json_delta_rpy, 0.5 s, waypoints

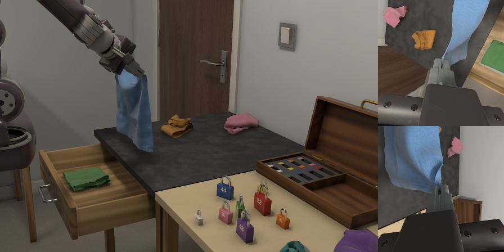R 445 -113 1118, 72 34 -61, 59 17 79, 2. L 445 94 1122, 51 -13 -85, -86 -14 -50, 2. Base. Camera -2 -1281 1363, 45 84 -31, 89 -46 2

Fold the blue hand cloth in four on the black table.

{"right": {"position": {"x": -3.6, "y": 0.0, "z": 1.7}, "rotation": {"roll": 0.0, "pitch": -0.2, "yaw": 0.0}, "grip": 0.06}, "left": {"position": {"x": -3.6, "y": -0.1, "z": 1.8}, "rotation": {"roll": 0.0, "pitch": -0.1, "yaw": -0.1}, "grip": 0.00}, "base": {"forward": -0.3, "left": 0.0, "turn_left": 0.0}}
